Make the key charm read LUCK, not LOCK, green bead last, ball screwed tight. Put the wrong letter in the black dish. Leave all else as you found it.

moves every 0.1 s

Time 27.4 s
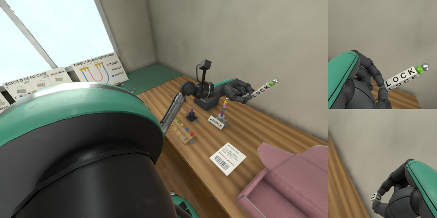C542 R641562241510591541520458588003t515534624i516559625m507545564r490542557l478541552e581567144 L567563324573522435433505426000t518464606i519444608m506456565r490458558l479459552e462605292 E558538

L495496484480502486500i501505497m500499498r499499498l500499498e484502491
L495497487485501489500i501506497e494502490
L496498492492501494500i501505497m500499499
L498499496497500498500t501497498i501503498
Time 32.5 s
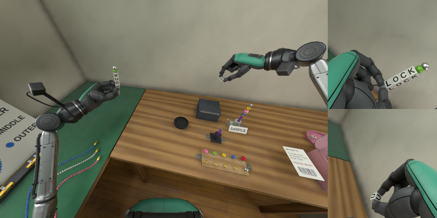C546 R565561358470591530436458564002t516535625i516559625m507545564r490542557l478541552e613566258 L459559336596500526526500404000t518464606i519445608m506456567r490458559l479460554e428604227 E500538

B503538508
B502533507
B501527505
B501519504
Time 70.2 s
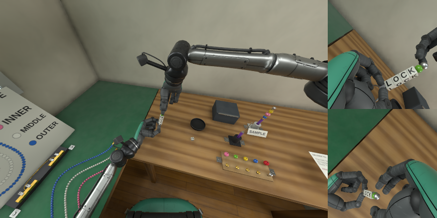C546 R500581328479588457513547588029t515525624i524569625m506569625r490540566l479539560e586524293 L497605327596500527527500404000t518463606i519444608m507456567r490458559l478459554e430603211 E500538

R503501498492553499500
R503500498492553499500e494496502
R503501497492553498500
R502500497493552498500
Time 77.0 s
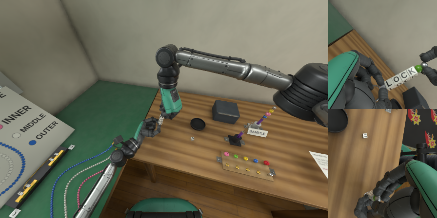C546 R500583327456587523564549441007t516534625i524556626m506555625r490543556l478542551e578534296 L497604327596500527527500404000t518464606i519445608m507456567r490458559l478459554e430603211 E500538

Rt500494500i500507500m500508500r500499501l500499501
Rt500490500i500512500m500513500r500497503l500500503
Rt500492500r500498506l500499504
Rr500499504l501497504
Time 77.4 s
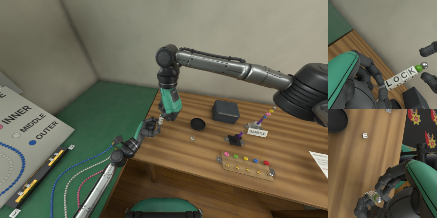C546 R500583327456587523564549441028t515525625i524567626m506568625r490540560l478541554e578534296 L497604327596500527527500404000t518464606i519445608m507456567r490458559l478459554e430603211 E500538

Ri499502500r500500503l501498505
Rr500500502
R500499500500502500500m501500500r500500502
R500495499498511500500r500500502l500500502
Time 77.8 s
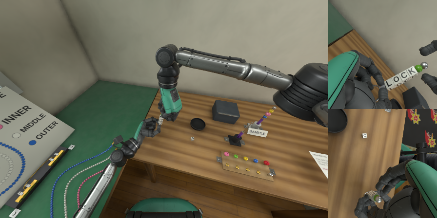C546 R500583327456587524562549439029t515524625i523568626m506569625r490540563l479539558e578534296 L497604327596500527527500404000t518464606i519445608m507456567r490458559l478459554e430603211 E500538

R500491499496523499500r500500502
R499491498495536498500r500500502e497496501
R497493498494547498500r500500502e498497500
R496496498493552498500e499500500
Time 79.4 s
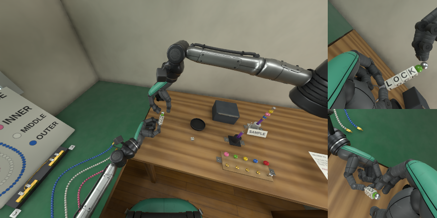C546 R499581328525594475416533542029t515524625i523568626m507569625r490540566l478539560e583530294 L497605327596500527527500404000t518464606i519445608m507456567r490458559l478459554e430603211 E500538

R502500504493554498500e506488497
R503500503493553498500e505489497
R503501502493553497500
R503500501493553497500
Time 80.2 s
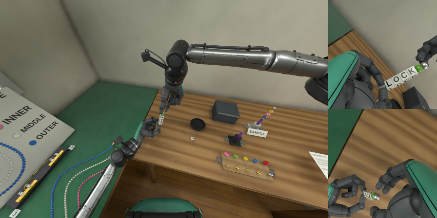C546 R500581328467585459537551577029t515524625i523568626m507569625r490540566l478539560e585523293 L497605327596500527527500404000t518464606i519445608m507456567r490458559l478459554e430603211 E500538

R503501498492553497500e492492502
R502500497493553497500
R502500497493551498500
R502500497494543498500
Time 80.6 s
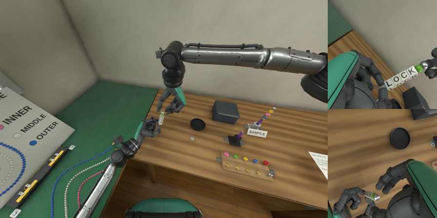C546 R500582328448584483580555525029t515524625i523568626m507569625r490540566l478539560e582521294 L497605327596500527527500404000t518464606i519445608m507456567r490458559l478459554e431603211 E500538

R501500498496531498500e494497502
R500500499498516499500
R500500500499506500500
hold
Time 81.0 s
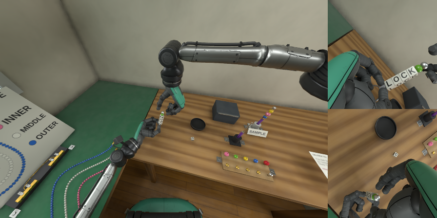C546 R501581328446584493584554506029t515524625i523568626m507569625r490540566l478539560e581520294 L497605327596500527527500404000t518464606i519445608m507456567r490458559l478459554e430603211 E500538

R500499499
R500500499t500503500i500496500m500497500
R499504500500499500500t500506500i500494500m500495500
R499507500i500493500m500495500
R499507500t499505500i500493500m500495500
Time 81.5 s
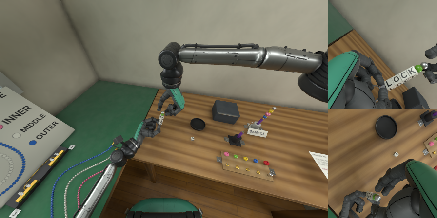C546 R500583328446584492584554506020t516529625i523563626m507564625r490540566l478539560e580521295 L497605327596500527527500404000t518464606i519445608m507456567r490458559l478459554e430603211 E500538

R499504500t499505500i500493500m500495500
Rt500505500i500493500m500495500
Rt500505500i500493500m500494500
Rt500505500i500494499m500494500
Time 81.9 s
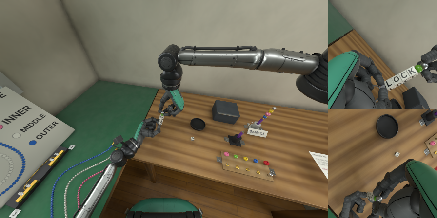C546 R500584328446584492584554507007t515534625i524555626m507558626r490540566l478539560e580522295 L497605327596500527527500404000t518464606i519445608m507456567r490458559l478459554e430603211 E500538

Rt500501500m500497500
Rt500506498m499498499r500500499l500500499
Rt501510497i499497499m499497498r500500497l501500497
hold
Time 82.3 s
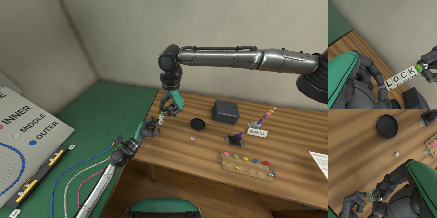C546 R500584328446584492584554507004t515535625i524552626m506557626r490540565l479539559e580522295 L497605327596500527527500404000t518464606i519445608m507456567r490458559l478459554e430603211 E500538

Rt501509497i499496498m500495497r500500497l501500497
Rm500494497r500500497l500500498
Ri499496499r500500497l500500498
R500500500500498500500t501510497i499496499r500500497l500500498
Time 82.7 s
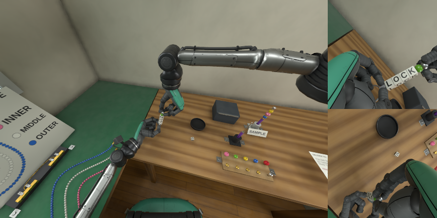C546 R500584328447584492584554507004t515536624i524552625m506557626r490540561l479539555e580522295 L497605327596500527527500404000t518464606i519445608m507456567r490458559l478459554e430603211 E500538

R499500500501489501500t501512496i499494498m500493496r500500497l501501498
R499500501503478501500t501513496m500492497l501501498
R499500503505464502500r500501498l500501498e505500498
R498500503506454503500
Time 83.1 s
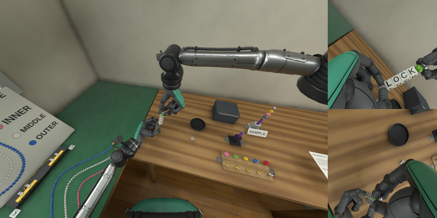C546 R500584328450584479577554534003t515536624i524551625m507557626r491540558l479540553e581522294 L497605327596500527527500404000t518464606i519445608m507456567r490458559l478459554e430603211 E500538

R497500502507449503500m499492496r499501499l500501499
R496500502507447502500i498496499m499491496r499501499l500501499e507505498 Lt500497498i500502500
R496500502507447502500e506503498 Lt500496498m500500499
R496500501507447503500e506504498
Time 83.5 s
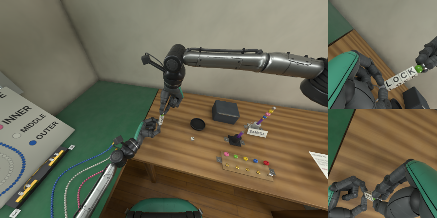C546 R499584328473586456529551581001t516537624i524551626m506556625r490541557l478541552e583524294 L497605327596500527527500404000t518464606i519445608m507456567r490458559l478459554e430603211 E500538

R496499499507447503500m500493497r500502499e504506499 Li500503499
R496499498508447503500e502507500 Lt501495497r500500499l500500499
R496499498508448503500e502508500 Li501504498m500500499r499500498l500500498
R497500497507448503500e500509501 Lt501497498i501502499
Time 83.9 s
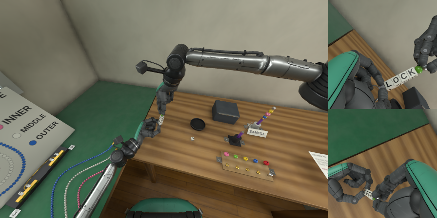C546 R499584328504590456461542582001t516537624i524551626m506555625r490543556l478542551e584526294 L497605327596500527527500404000t517463606i519444608m507456566r490458558l478459553e430603211 E500538

R497500497507447503500 Lr499500500l501500500
R498500496507447503500 Lt501496498m500500501r500500501
R498500496507447503500t499512496m500495497e496509502 Li500503499
R499500496507447503500e493507503 Lt501495497i500504498m500500499
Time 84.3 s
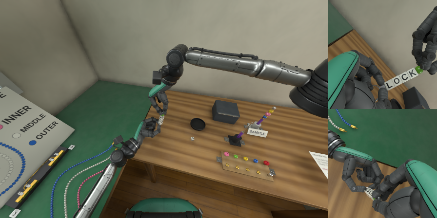C546 R499584328526594478412533534001t516537624i524551626m506555625r490543556l478542551e583530294 L497605327596500527527500404000t518464606i519445608m507456566r490458558l479459553e430603211 E500538

R500500495507447502500e493507503 Lt501494497r500499499l500499499
R501500495507447502500e492507503 Li501505498m500500498r500499498
R502500496507447503500e492507503 Li501504498l500499498
R503499497507447503500e493505502 Lt501495497l500500499
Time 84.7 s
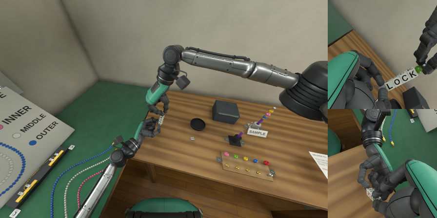C546 R499584327527596511411529466001t516537624i524551626m507555624r490543556l478542551e580533296 L497605327596500527527500404000t518463606i519445608m507456564r490457557l478458552e430603211 E500538

R503501497507447502500 Lt501496497i500503498
R503500497507447502500 Lt501497498i500502499m500500501r500501501l501501501
R504501498507447502500e495501502 Lm500500502l501501502
R504500499507447502500e495499502 Lr500501502
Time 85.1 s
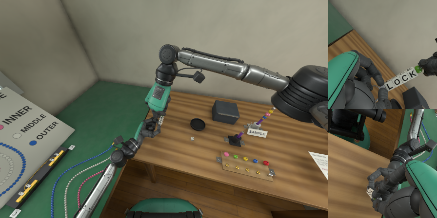C546 R499584327505594534458533416001t516537624i524550626m507555624r490543556l478542551e578535296 L497605327596500527527500404000t518464606i519445608m507456565r490458557l478459552e430603211 E500538

R504500500507447502500e496499501 Lm500500502
R504500500506449502500e499499500
R503500501505458502500e500499500
R502501501504470501500
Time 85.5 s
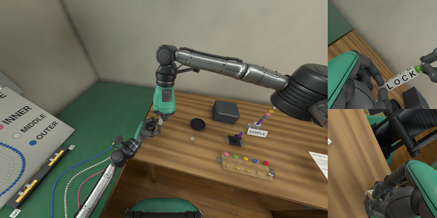C546 R500584327475590536521541411001t516537624i524550626m507555624r490543556l478542551e577535297 L497605327596500527527500404000t518464606i519445608m507456566r490458559l479459553e430603211 E500538

R501500501503484500500t498510497m499496499
R500500500501494500500t498508497i499497499m499497499
hold
hold
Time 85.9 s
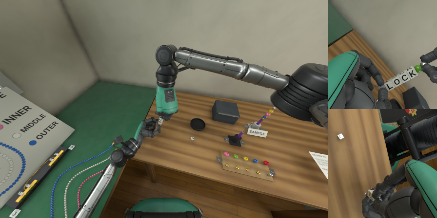C546 R500584327469589534533543416001t515537624i524550626m506555625r490543556l478542551e577534297 L497605327596500527527500404000t518464606i519445608m507456567r490458559l479459553e430603211 E500538

Rt499506498i500498499m500498499
Rt500502500i500499500m500499500 Lt500496498
Rt500499500i500501500m500501500
Rt500499500i500502500 Lt501496498m500500499
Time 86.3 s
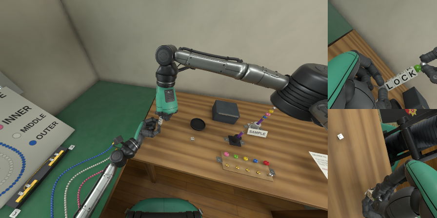C546 R500584327470589534533543416003t515535624i524551626m506556625r490543556l478542551e577534297 L497605327596500527527500404000t518464606i519444608m507456567r490458559l479459553e430603211 E500538

Rt500498500i500502500m500502500
Rt500498500i500503500m500503500
Rt500494500i501508500m500506500r500499501l500499501 Lm500500501
Rt500490500i500516500m500511500r500500503l500499504
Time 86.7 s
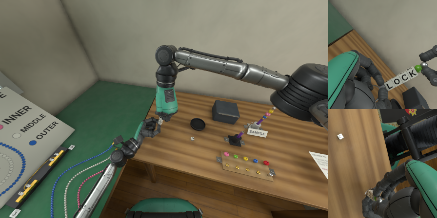C546 R500584327470589534533543416012t515531624i524556625m506561625r490542557l478541552e577534297 L497605327596500527527500404000t518463606i519444608m507456566r490458559l479459553e430603211 E500538

Ri500515500r500499504l500499503 Lt500497498l500500501
Rt500495500r500498507l501499506
hold
Rr500499505
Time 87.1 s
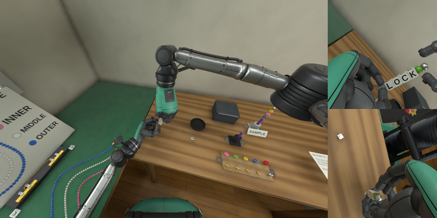C546 R500584327470589534533543416029t515524624i524569625m506569625r490540564l479540558e577534297 L497605327596500527527500404000t518463606i519444608m507456567r490458559l478459554e430603211 E500538

R500498500500502500500r500500502
R501493500499510499500l500499501
R502487500497520499500r500500501
R501486500495532498500
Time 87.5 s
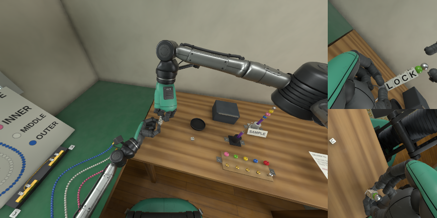C546 R501580327478590537516540410030t515524624i524569625m506569625r490540566l479539559e577534297 L497605327596500527527500404000t518463606i519444608m507456567r490458559l478459554e430603211 E500538

R499488500495542498500e501493500
R497491500494546498500e502493499
R498493501494546498500e503495499
R498494501495538499500e503497499
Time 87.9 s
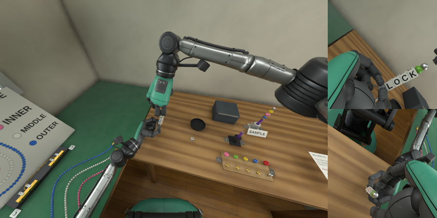C546 R501577328506594534458533415030t515524624i524569625m506569625r490540566l479539559e578531296 L497605327596500527527500404000t518463606i519444608m507456567r490458559l478459554e430603211 E500538

R499497500496527499500e504498499
R499497500498514500500
R500500500500505500500
hold
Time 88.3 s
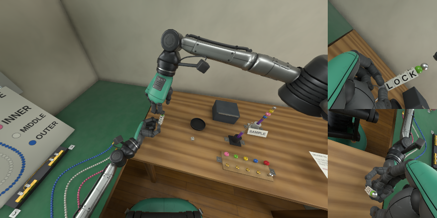C546 R501576328512595530444532424030t515524624i524569625m506569625r490540566l479539559e579530296 L497604327596500527527500404000t518463606i519444608m507456567r490458559l478459554e430603211 E500538

R500500500500500500500
hold
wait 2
Rt499497501i499505501m500496498
Rt499486502i497517502m499484487
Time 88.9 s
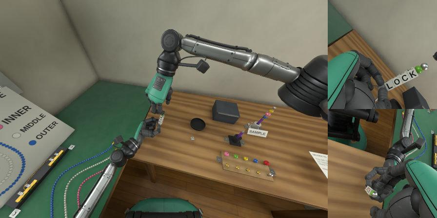C546 R501576328512595530444531424030t515524625i524570626m506568624r490540566l479539559e579530296 L497605327596500527527500404000t518463606i519444608m507456567r490458559l478459554e430603211 E500538

Rt500474501i495525501m499478470
Rt501472498i495526498m500481460
Rt501477496i494520496m501492466
Ri496511497m501497484
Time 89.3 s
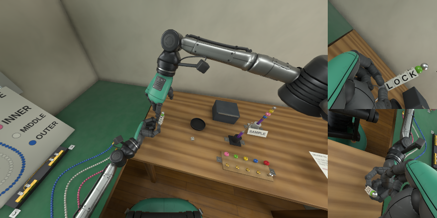C546 R501576328512595530444531424064t515494624i518601625m505544582r490540566l479539559e579530296 L497605327596500527527500404000t518463606i519444608m507456567r490458559l478459554e430603211 E500538

Rm501499494
Rm500500497
hold
R500500500499502500500t500510502i500496502
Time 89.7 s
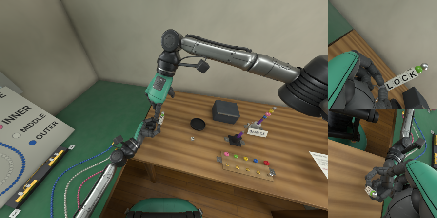C546 R501576328512595530444531424072t515488623i515606624m506543575r490540566l479539559e579530296 L497605327596500527527500404000t518463606i519444608m507456567r490458559l478459554e430603211 E500538

R500501501498507500500t500516502i500490502m500500499
R499501502497512501500t500516498i500489501
R499501502495516502500t499512493i499487497
R500501502495519502500t500511485i500489491
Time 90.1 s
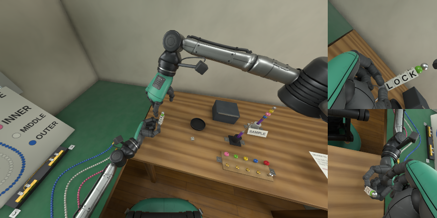C546 R501577328515596523432527432046t515506622i515592625m506543574r490540566l479539559e579532296 L497605327596500527527500404000t518463606i519444608m507456567r490458559l478459554e430603211 E500538

R500502502495521503500t500510485i500488484
R500502501494522503500t501510490i501489486
R501502501494523504500t501512495i501490491e512502495
R501502502495525504500i501490497
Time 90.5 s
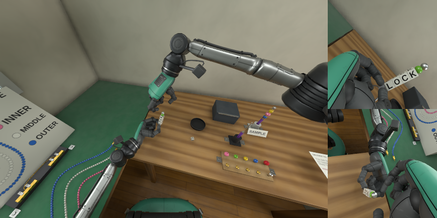C546 R501578328516598510413519455025t516520607i516576608m506543574r490540566l479539559e583533294 L497605327596500527527500404000t518463606i519444608m507456567r490458559l478459554e430603211 E500538

R501502501495526504500t501503499i501495499
R501503501495527505500i500495500
R501503501496527505500i500497500
R501503500496528505500t500500501e519499490
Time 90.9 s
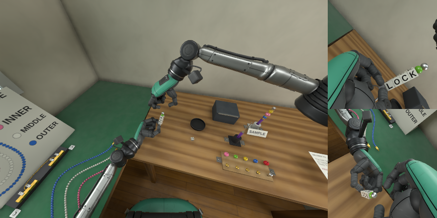C546 R501579329511599498401511491018t517523606i517569607m506543574r490540566l479539559e590535291 L497605327596500527527500404000t518463606i519444608m507456567r490458559l478459554e430603211 E500538

R501503500496528505500t500503500
R501502500497528505500t500502499i500498499r500500499
R501502500498528505500t500501499i500499500r499500500
R501502500499527505500r499500500
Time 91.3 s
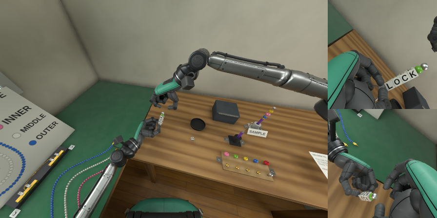C546 R501580328502599490405505532015t517525606i517567607m506543574r490540566l479539559e597534287 L497605327596500527527500404000t518463606i519444608m507456567r490458559l478459554e430603211 E500538

R500502499499527504500t500503500i500497500m500500499r500500499l500501499
R500502499500526504500t500500501i500500501m501500500r501500500l500501500e509493493
R500502500500524503500t500502500i500498500
R500502499500523503500t500500501i500501500m500500501r500500501l501500501
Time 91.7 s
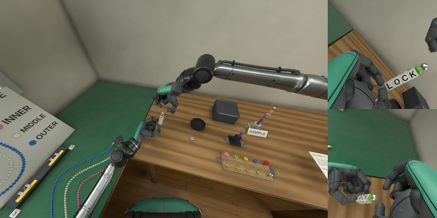C546 R501581328493599491423500564013t517526606i517566608m507543574r490540566l478540559e601532284 L497605327596500527527500404000t518463606i519444608m507456567r490458559l478459554e430603211 E500538

R500502499500521502500
R500502499501519502500
R500502500501517501500
R500501500501513501500t500500499
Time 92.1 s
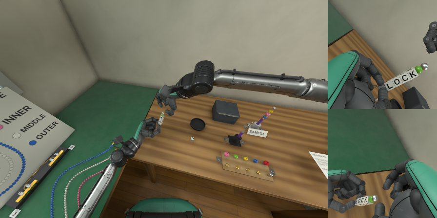C546 R501582328488599494444498583013t517527607i517567608m506543574r490540566l479539560e602533284 L497605327596500527527500404000t518463606i519444608m507456567r490458559l478459554e430603211 E500538

R499500500500507500500
R500500499500502500500
hold
hold
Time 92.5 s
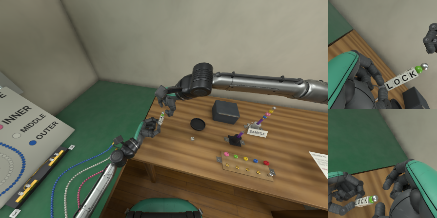C546 R501583328487599495450497586013t517527606i517567608m506543574r490540566l479539560e601533284 L497605327596500527527500404000t518463606i519444608m507456567r490458559l478459554e430603211 E500538

hold
R498496500500502499500 L500497500501500498500
R496493499500504498500 L500493500501500496500e505501499
R495491498500506497500 L501491500501500494500e506501499
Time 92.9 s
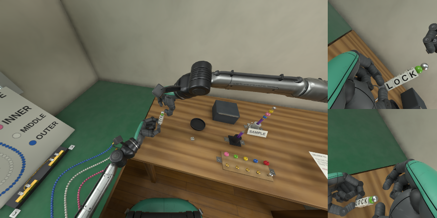C546 R500581328488599496452498588013t517527606i517567608m506543574r490540566l479539560e600532285 L497603327596497527527500404000t518463606i519444608m507456567r490458559l478459554e431603211 E500538

R495490498501507496500 L501489499502500493500e508501499
R495488498501507496500 L501489499502500492500e510501498
R494488498500507497500 L500489499502500492500e510501498
R495491498500506497500 L500490500502500493500e509501499
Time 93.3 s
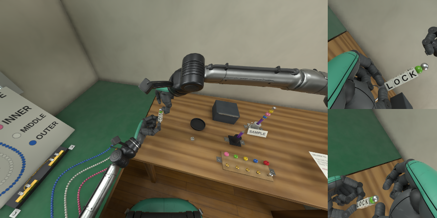C546 R498577327492600497461500592013t517527606i517567608m506543574r490540566l479539560e595529288 L497598327595486526526500404000t518463606i519444608m507456567r490458559l478459554e435604210 E500538

R496493499500505497500 L500492500502500495500e507501499
R497495499 L500495500501500497500e504500500
hold
hold
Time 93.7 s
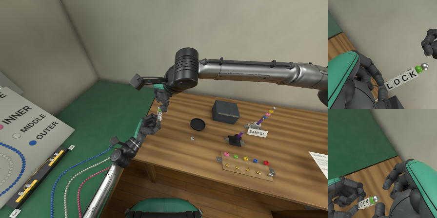C546 R497575327495600498465501594013t517527606i517567608m506543574r490540566l479539560e593527290 L497596327595481526526500404000t518463606i519444608m507456567r490458559l478459554e437604210 E500538

hold
R500502500500508500500
R500503500499517500500
R499504500498523500500e482495509
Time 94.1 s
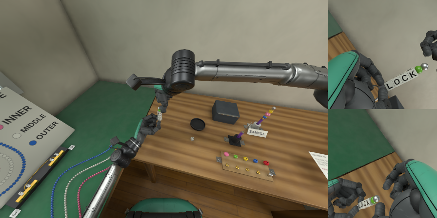C546 R497576327495600498476501597013t517527606i517567608m506543574r490540566l479539560e590527291 L497596327595481526526500404000t518463606i519444608m507456567r490458559l478459554e437604210 E500538

R499504500498527499500
R499504500499530499500
R499505499499532499500
R499505500498531499500
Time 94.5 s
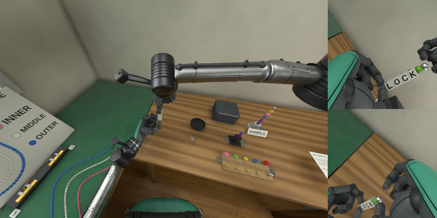C546 R497577327494600498519503598013t517527606i517567608m506543574r490540566l479539560e580526295 L497596327595481526526500404000t518463606i519444608m507456567r490458559l478459554e437604210 E500538

R499505500498529499500e473499508
R499504500498525499500e476496506
R499503499499521499500e479491504
R500502499499512499500 Lt501498499i501503498r500500501
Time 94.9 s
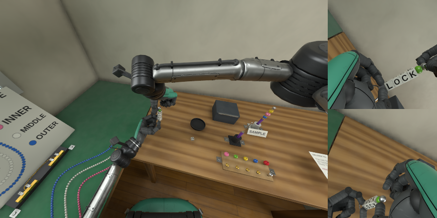C546 R496579327494600497554505584013t517527606i517567608m506543574r490540566l479539560e570524298 L497596327595481526526500404000t518463606i519444608m507456567r490458559l478459554e437604210 E500538

hold
hold
R500500500500500500500
Rt500502500i500497500
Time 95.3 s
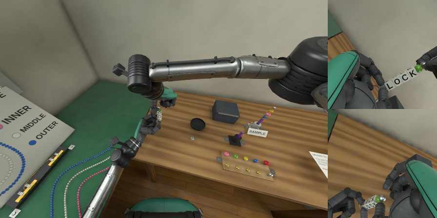C546 R496579327495600497557505582013t517527606i517567608m506543574r490540566l479539560e569524298 L497596327595481526526500404000t518464606i519445608m507456567r490458560l478459554e436604210 E500538

Rt500505500i500495500
hold
Ri501495500
Ri501495500
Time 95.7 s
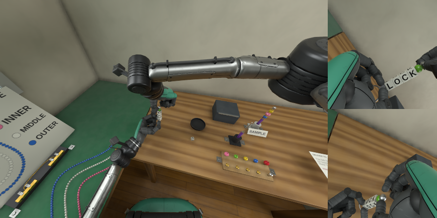C546 R496579327495600497557505582006t517531606i518562608m506543574r490540566l479539560e569524298 L497596327595481526526500404000t518464606i519445608m507456567r490458560l478459554e436604210 E500538

Rt501502500i501495500
Rt500502500i500495500
Rt500503500i500495500
Rt500499500i500499500
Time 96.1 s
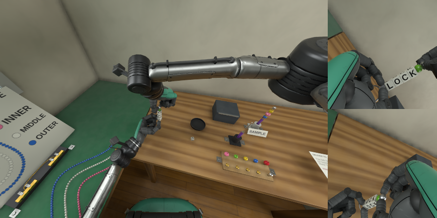C546 R496579327495600497557505582002t517533607i518557608m506543574r490540566l479539560e569524298 L497596327595481526526500404000t518464606i519445608m507456567r490458560l478459554e436604210 E500538

Rt501502499i501498498m500500498r500500498l500500498
Rt501503498i501497497m500500497r500500497
Rt501505498i501496498m500500497r500500497l500500497
Rm500500497r500500497
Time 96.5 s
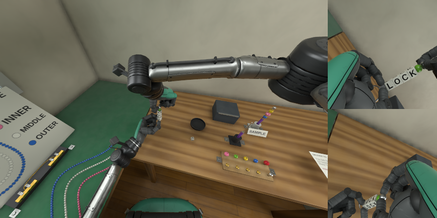C546 R496579327495600497557505582001t518534606i519556607m506543572r490540564l479539558e569524298 L497596327595481526526500404000t518464606i519445608m507456567r490458560l478459554e437604210 E500538

Rt500503499m500500497r500500497l501500498
Rm500500497r500500497l501501498
R500499500500498500500m500500497r500500497l500501498
R500499500501489500500e510494497
